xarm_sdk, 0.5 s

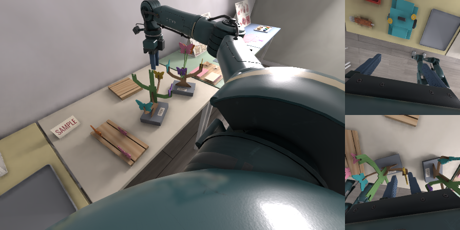R 535 -486 246, 2 2 -100, 39 -92 0, 30. L 368 475 393, 0 0 -100, 0 -100 0, 110. Base. Head -51 47. Camera 80 -62 560, 43 -53 -73, -77 -63 0
right.set_servo_cartesian([535.3, -486.4, 246.3, -179.7, -1.7, 23.0])
right.set_gripper_position(228)
left.set_servo_cartesian([367.8, 474.8, 393.1, -180.0, -0.1, 0.1])
left.set_gripper_position(850)
base.move(0.0, 0.0, 0.0)
head.move(-50.6, 47.0)

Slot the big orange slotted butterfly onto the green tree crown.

right.set_servo_cartesian([590.9, -389.9, 272.4, -179.8, -1.2, 18.3])
left.set_servo_cartesian([368.0, 475.0, 392.9, -180.0, 0.0, 0.1])
base.move(0.0, -0.1, 0.0)
head.move(-50.5, 47.0)
